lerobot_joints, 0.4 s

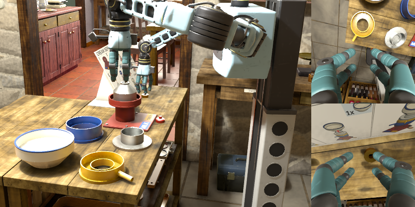R joints 62 83 -89 88 -92 62 -64, 395 -503 48, 0 1 -100, -34 -94 -1, 37, tips 18 -27 131, 19 27 131, -19 27 131, -19 -26 131. L joints 114 62 -100 107 104 -98 135, 446 272 330, 0 0 -100, 0 -100 0, 29, tips 19 22 131, 19 -22 131, -19 -22 131, -19 23 131. Torso joints 693. Base. Camera 342 1397 631, 0 -94 -33, -100 0 2
{"right_j1.pos": 61.5, "right_j2.pos": 83.0, "right_j3.pos": -89.4, "right_j4.pos": 88.3, "right_j5.pos": -92.4, "right_j6.pos": 62.2, "right_j7.pos": -64.1, "right_grip.pos": 34, "right_thumb_x.pos": 18.5, "right_thumb_y.pos": -26.7, "right_thumb_z.pos": 131.2, "right_index_x.pos": 18.6, "right_index_y.pos": 27.0, "right_index_z.pos": 131.4, "right_middle_x.pos": -18.6, "right_middle_y.pos": 26.9, "right_middle_z.pos": 131.0, "right_ring_x.pos": -18.6, "right_ring_y.pos": -26.5, "right_ring_z.pos": 131.1, "left_j1.pos": 114.4, "left_j2.pos": 62.1, "left_j3.pos": -99.6, "left_j4.pos": 106.8, "left_j5.pos": 104.4, "left_j6.pos": -98.2, "left_j7.pos": 134.8, "left_grip.pos": 26, "left_thumb_x.pos": 18.6, "left_thumb_y.pos": 22.4, "left_thumb_z.pos": 131.0, "left_index_x.pos": 18.6, "left_index_y.pos": -22.5, "left_index_z.pos": 131.2, "left_middle_x.pos": -18.6, "left_middle_y.pos": -22.5, "left_middle_z.pos": 131.2, "left_ring_x.pos": -18.6, "left_ring_y.pos": 22.5, "left_ring_z.pos": 131.2, "t1.pos": 693.0, "forward.pos": 0.0, "left.pos": 0.0, "turn_left.pos": 0.0}

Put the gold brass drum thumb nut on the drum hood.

{"right_j1.pos": 59.9, "right_j2.pos": 82.7, "right_j3.pos": -89.8, "right_j4.pos": 84.3, "right_j5.pos": -90.9, "right_j6.pos": 60.0, "right_j7.pos": -71.0, "right_grip.pos": 34, "right_thumb_x.pos": 18.5, "right_thumb_y.pos": -27.0, "right_thumb_z.pos": 131.3, "right_index_x.pos": 18.6, "right_index_y.pos": 26.9, "right_index_z.pos": 131.5, "right_middle_x.pos": -18.6, "right_middle_y.pos": 27.3, "right_middle_z.pos": 131.1, "right_ring_x.pos": -18.6, "right_ring_y.pos": -26.6, "right_ring_z.pos": 131.2, "left_j1.pos": 114.4, "left_j2.pos": 62.1, "left_j3.pos": -99.6, "left_j4.pos": 106.8, "left_j5.pos": 104.4, "left_j6.pos": -98.2, "left_j7.pos": 134.8, "left_grip.pos": 26, "left_thumb_x.pos": 18.6, "left_thumb_y.pos": 22.2, "left_thumb_z.pos": 131.1, "left_index_x.pos": 18.6, "left_index_y.pos": -22.8, "left_index_z.pos": 131.3, "left_middle_x.pos": -18.6, "left_middle_y.pos": -22.8, "left_middle_z.pos": 131.3, "left_ring_x.pos": -18.6, "left_ring_y.pos": 22.9, "left_ring_z.pos": 131.3, "t1.pos": 693.0, "forward.pos": 0.0, "left.pos": 0.0, "turn_left.pos": 0.0}
